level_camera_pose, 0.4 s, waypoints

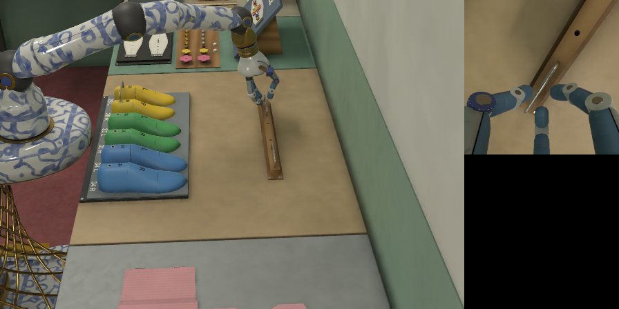R 71 1015 1800, 26 97 2, -96 26 -4, 24, tips 0 -20 146, 18 10 146, -17 10 147. Base. Camera 1078, -1 56 83, 100 2 0
R518754700526597502404526496024t500500500i500500500m500500500 B500500500

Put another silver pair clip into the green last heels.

R519758700525597502403525496024
